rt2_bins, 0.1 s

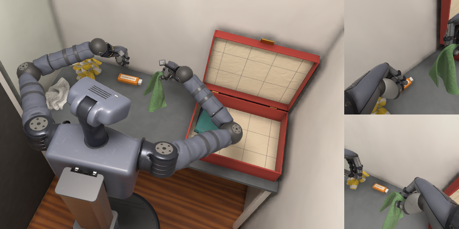R 569 -117 283, -1 50 -87, 100 3 0, 0, tips 15 36 125, 21 51 126, 8 47 126, -12 47 122, -28 49 109. L 589 76 282, -5 -20 -98, -97 24 0, 0, tips 14 -50 119, 25 -52 125, 3 -49 124, -13 -51 121, -28 -53 109. Base. Camera -425 -290 1484, 55 6 -83, 20 -98 7

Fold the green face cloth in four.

0 127 128 130 128 128 123 255 128 128 128 128 128 128 128 128 128 128 128 128 128 128 128 127 130 128 124 128 132 178 128 137 129 129 119 129 127 119 129 128 122 128 128 119 128 128 128 128
